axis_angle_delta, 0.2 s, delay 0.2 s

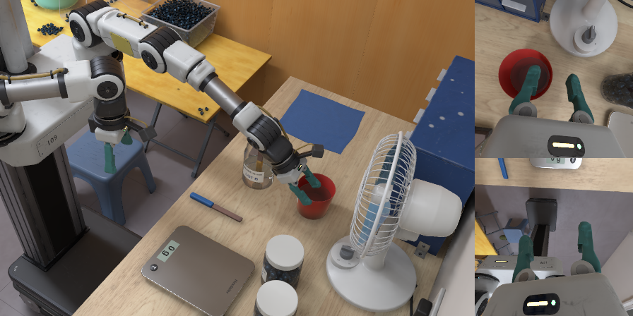R 419 -150 283, 0 1 -100, 30 -95 0, 72. L 756 119 117, 66 12 -74, 7 -99 -10, 41. Camera 998 -700 1069, -33 61 -72, 85 52 5

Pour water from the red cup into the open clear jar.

right position: 0.0 0.0 0.0
left position: -0.2 0.2 -2.1; rotation: -0.58 -0.37 -0.73 0.7
